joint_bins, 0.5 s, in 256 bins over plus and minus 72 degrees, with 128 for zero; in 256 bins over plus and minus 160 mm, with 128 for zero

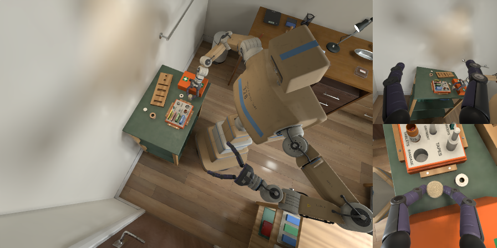R joints -7 58 -29 101 -30 -18 134, 315 -339 844, 42 33 -85, 62 -79 0, 29, tips 0 -23 146, 0 22 146. L joints 53 109 -63 142 10 13 -159, 358 257 1345, 65 -75 -7, -68 -63 37, 126, tips 0 75 146, 0 -74 147. Torso joints 647. Base. Camera 550 333 2075, -11 -34 -94, -97 22 4

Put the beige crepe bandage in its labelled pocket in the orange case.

136 127 129 142 116 115 142 28 128 129 128 128 128 128 128 128 128 128 128 128 128 255 128 128 128 128 128 128 128 128 128 128
